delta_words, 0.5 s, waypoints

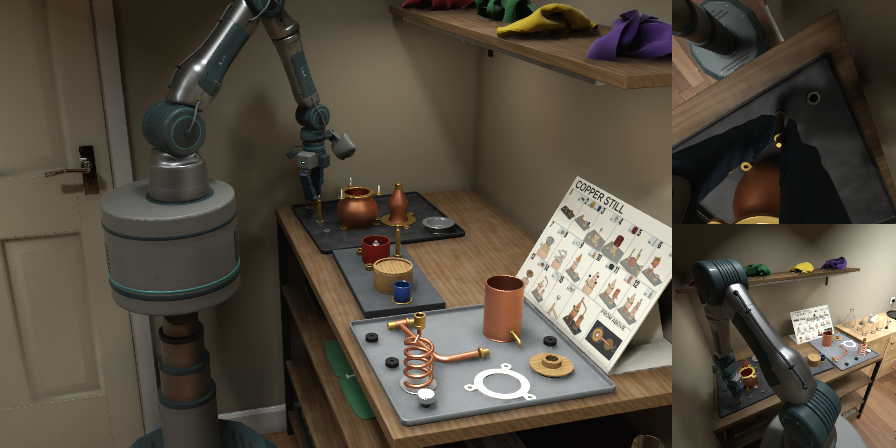R -74 756 2190, 1 100 1, 52 -1 85, 11. Base. Camera 825, -1 36 93, 100 2 0

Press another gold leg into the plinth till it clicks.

R right 4 up 73 near 11 tipaway 0 close 11
